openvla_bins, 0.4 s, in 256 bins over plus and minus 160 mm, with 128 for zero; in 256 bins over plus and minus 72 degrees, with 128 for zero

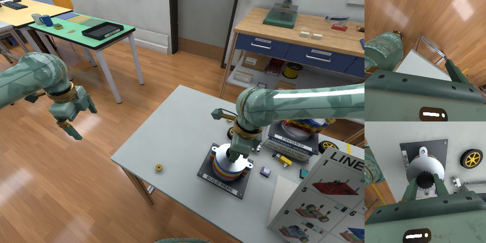R 166 100 499, -1 64 76, 36 -71 60, 41. L -340 4 545, 0 64 77, 7 -77 64, 110. Base. Head 0 50. Camera 569, 0 -64 -77

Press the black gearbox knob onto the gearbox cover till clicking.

128 125 125 128 128 128 3 128 128 128 128 128 128 255 128 128 128 128 128
